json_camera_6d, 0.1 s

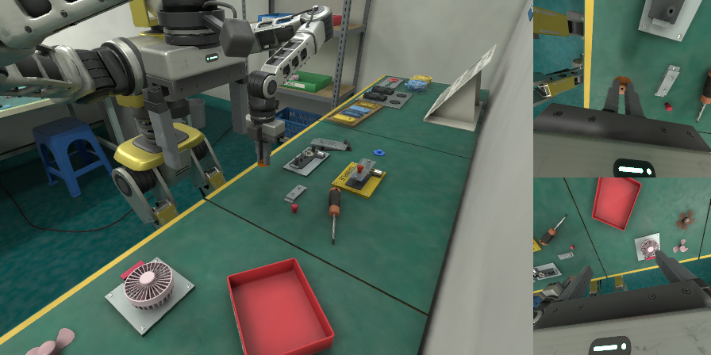R -77 -51 380, 1 83 56, -61 45 -65, 110. L -9 -53 802, 1 83 56, 80 33 -50, 11. Base. Camera 485, -1 -83 -56
{"right": {"position": [-0.077, -0.051, 0.380], "rotation": [0.792, 0.335, -0.511, -0.611, 0.453, -0.649], "gripper": 0.110}, "left": {"position": [-0.009, -0.053, 0.802], "rotation": [0.598, -0.456, 0.659, 0.801, 0.326, -0.501], "gripper": 0.011}, "base": [0.000, 0.000, 0.000]}

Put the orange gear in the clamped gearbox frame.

{"right": {"position": [-0.077, -0.051, 0.380], "rotation": [0.792, 0.335, -0.511, -0.611, 0.453, -0.649], "gripper": 0.110}, "left": {"position": [0.031, -0.075, 0.825], "rotation": [0.596, -0.461, 0.658, 0.803, 0.326, -0.498], "gripper": 0.000}, "base": [0.000, 0.000, 0.000]}
